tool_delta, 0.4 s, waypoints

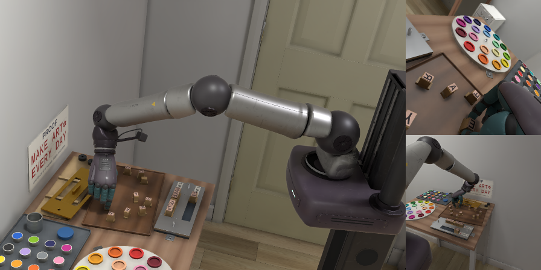R -132 977 1228, -1 100 0, 15 0 -99, 5, tips 15 33 125, 15 62 126, 7 44 74, -10 40 66, -21 39 60. Base. Camera 1005, 7 51 86, 99 -14 0

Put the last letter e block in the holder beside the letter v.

R500500501500500500495t501509497i501492497m500500497r500500497l501500497 B500500500
